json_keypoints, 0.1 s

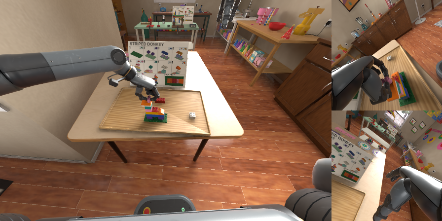R 644 -242 1152, 0 0 -100, 95 -30 0, 96, tips 17 -13 122, 29 106 123, 6 107 125, -18 107 121. L 535 55 869, 0 -4 -100, -7 100 -4, 4, tips 17 -31 107, 25 -57 108, 6 -45 63, -13 -42 57. Base. Camera 129 -4 1224, 68 -3 -73, -5 -100 0
{"right": {"points": [643.8, -242.3, 1271.9, 588.5, -224.5, 1152.0, 699.0, -259.9, 1151.9], "thumb": [16.9, -12.7, 121.9], "index": [29.1, 106.0, 123.5], "middle": [5.6, 107.0, 124.6], "ring": [-18.0, 106.8, 121.1]}, "left": {"points": [535.4, 59.6, 989.1, 534.2, 66.7, 868.7, 535.8, 43.2, 869.7], "thumb": [16.7, -31.0, 106.6], "index": [24.9, -57.1, 107.7], "middle": [5.6, -45.0, 63.4], "ring": [-13.5, -42.3, 57.1]}, "base": [0.0, 0.0, 0.000]}

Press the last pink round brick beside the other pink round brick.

{"right": {"points": [644.3, -241.9, 1271.9, 589.0, -224.2, 1152.0, 699.5, -259.5, 1151.9], "thumb": [16.8, -12.7, 121.9]}, "left": {"points": [535.7, 59.7, 988.2, 534.3, 67.3, 867.8, 536.0, 42.9, 868.7], "thumb": [16.7, -30.1, 106.7], "index": [24.9, -58.1, 107.8], "middle": [5.6, -45.0, 63.3], "ring": [-13.3, -41.6, 57.8]}, "base": [-0.1, 0.0, 0.000]}
